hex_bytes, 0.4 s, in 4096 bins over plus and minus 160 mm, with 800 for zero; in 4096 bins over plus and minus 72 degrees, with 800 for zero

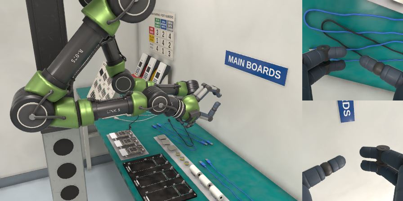R 231 339 852, 92 -19 34, -18 -98 -7, 20, tips 0 -19 129, 12 18 131, -12 19 131. L 181 676 1297, 10 100 0, -58 6 81, 18, tips 0 19 129, 12 -17 130, -12 -17 130. Base. Camera 1557, 0 38 93, 100 0 0

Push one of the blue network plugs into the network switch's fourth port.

7FC7FE802800800800D588008008008008008008008008006885CE8447EA874B59D98800800800800800800800800800800800800
